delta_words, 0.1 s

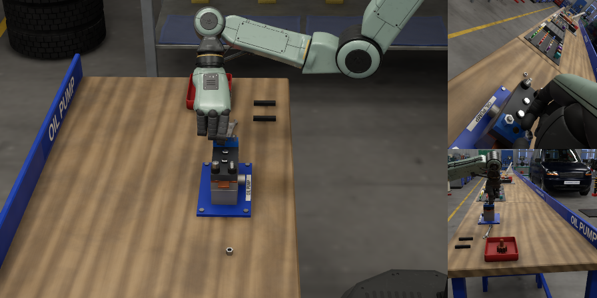R -24 935 1443, 0 100 -1, 0 -1 -100, 5, tips 23 39 128, 24 75 131, 8 52 89, -14 48 80. Base. Camera 1859, -1 56 83, 100 2 0

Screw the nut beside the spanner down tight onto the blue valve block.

R left 20 tipaway 0 close 1t499500501i500499500m500500500r500500499
